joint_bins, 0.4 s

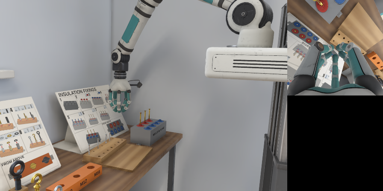R joints 19 54 92 0 34 -93, 598 -181 183, 0 0 -100, 27 96 0, 20, tips 0 -18 146, 17 -5 146, 11 14 147, -10 14 147, -17 -5 146. Torso joints 864. Base. Camera 99 858 432, 34 -93 -15, -94 -35 3

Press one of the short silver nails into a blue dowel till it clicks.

110 147 109 128 128 132 31 128 128 128 128 128 128 128 128 128 128 128 128 128 128 128 128 128 128 128
